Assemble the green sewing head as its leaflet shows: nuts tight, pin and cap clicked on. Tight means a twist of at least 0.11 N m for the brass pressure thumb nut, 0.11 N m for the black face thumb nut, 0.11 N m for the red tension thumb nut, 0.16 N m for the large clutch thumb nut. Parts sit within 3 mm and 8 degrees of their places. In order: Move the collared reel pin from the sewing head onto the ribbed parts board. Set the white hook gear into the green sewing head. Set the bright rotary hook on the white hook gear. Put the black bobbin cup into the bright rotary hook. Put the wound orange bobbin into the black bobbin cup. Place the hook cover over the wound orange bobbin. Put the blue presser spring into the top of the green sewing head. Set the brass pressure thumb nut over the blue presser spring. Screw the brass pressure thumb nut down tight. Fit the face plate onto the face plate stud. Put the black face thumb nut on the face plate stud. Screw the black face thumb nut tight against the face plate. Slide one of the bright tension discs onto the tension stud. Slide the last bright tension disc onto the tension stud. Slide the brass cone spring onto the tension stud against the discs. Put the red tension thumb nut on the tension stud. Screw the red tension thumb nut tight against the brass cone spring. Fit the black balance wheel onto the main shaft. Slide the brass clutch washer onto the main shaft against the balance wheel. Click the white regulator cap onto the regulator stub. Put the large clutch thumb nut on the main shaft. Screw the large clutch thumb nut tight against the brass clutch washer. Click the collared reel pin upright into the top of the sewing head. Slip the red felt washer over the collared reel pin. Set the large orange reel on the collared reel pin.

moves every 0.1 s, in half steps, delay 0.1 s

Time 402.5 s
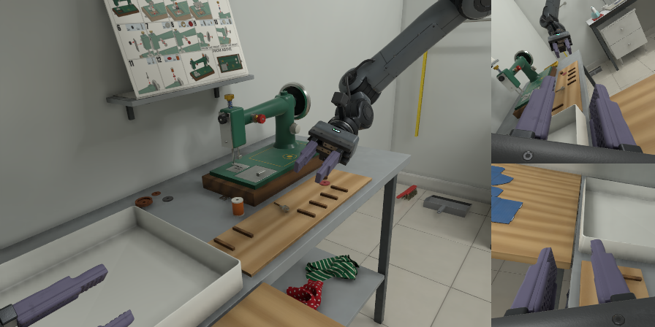C521 R527568406440535428420467551037e614489432 L467556312568500573553569450038e455478263

R495512541534490494500
R496514533533488492494
R495514529533486492500
R495514529533486490500
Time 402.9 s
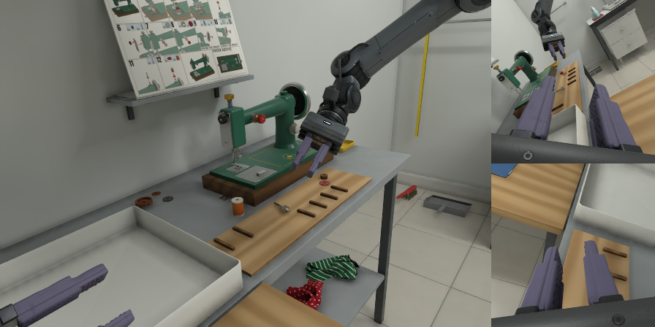C521 R526571414448556435415460534025e615486437 L467556312568500573553569450038e455478263

R493516531531484490500
R491518531531484490500
R488520534531482490500
R490522535529482491500
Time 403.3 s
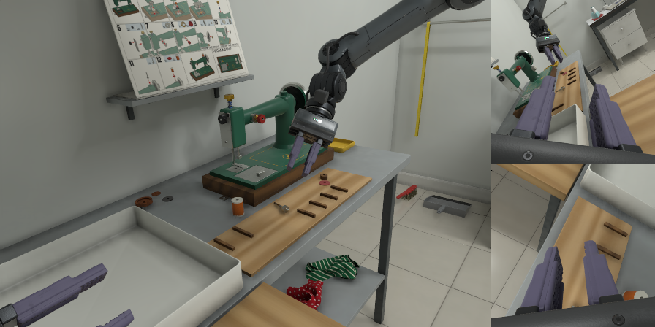C521 R524575421461574445409461513025e611485441 L467556312568500573553569450038e455478263

R488524538529482489500
R488524538529480489500
R488522538529480487500
R488522538529480487500
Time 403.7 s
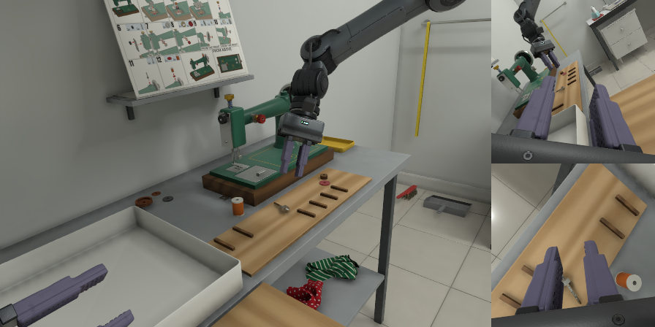C521 R521581430475588459405469491025e602485445 L467556312568500573553569450038e455478263

R488520538527478487500
R488520538524478485500
R488520538524478483500
R488520536524480485500
